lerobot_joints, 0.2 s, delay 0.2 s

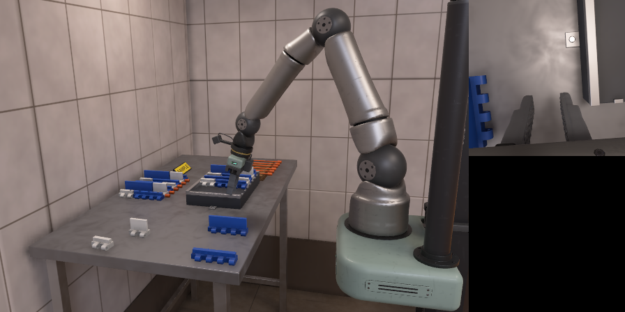R joints 42 21 22 124 -6 22 -17, 474 -159 91, 26 0 -97, -2 -100 0, 28. Torso joints 531. Base. Camera 149 1017 507, 25 -94 -24, -97 -25 -2
{"j1.pos": 41.9, "j2.pos": 21.2, "j3.pos": 21.8, "j4.pos": 124.0, "j5.pos": -5.5, "j6.pos": 22.1, "j7.pos": -16.6, "grip.pos": 26, "t1.pos": 531.0, "forward.pos": 0.0, "left.pos": 0.0, "turn_left.pos": 0.0}

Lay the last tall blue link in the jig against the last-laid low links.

{"j1.pos": 26.5, "j2.pos": 16.6, "j3.pos": 17.6, "j4.pos": 133.0, "j5.pos": -8.0, "j6.pos": 16.4, "j7.pos": -1.9, "grip.pos": 26, "t1.pos": 531.0, "forward.pos": 0.0, "left.pos": 0.1, "turn_left.pos": 0.0}
